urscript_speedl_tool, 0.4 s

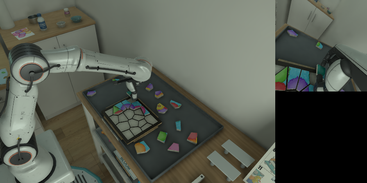R -56 763 811, 1 100 1, -29 -1 96, 19, tips 24 38 155, 24 93 157, 9 64 89, -14 61 79, -31 59 73. Base. Camera 807, -2 68 74, 100 3 0

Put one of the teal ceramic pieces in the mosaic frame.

speedl(in_tool([0.013, -0.050, 0.020, 0.00, -0.01, -0.45]), a=5)
rq_move(248)
set_thumb([0.000, 0.000, 0.000])
set_index([0.000, 0.000, 0.000])
set_middle([0.000, 0.000, 0.000])
set_ring([0.000, 0.000, 0.000])
set_little([0.000, 0.000, 0.000])
set_base([0.000, 0.000, 0.000])
